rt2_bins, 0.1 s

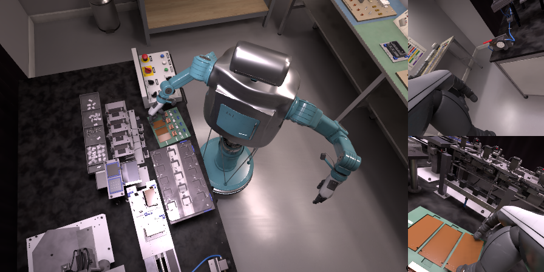R 174 -444 205, 22 29 -93, 79 -61 -1, 35, tips 15 12 124, 15 80 125, 7 44 64. L 265 465 464, 0 0 -100, -100 -1 0, 39, tips 15 -10 124, 15 -84 125, 6 -44 74. Base. Camera 798 84 1634, -42 -15 -89, -45 89 6

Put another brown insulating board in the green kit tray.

0 128 128 126 128 128 128 203 128 128 128 128 128 128 128 128 128 128 128 128 128 128 128 151 128 128 128 128 128 128 128 128 128 128 128 128
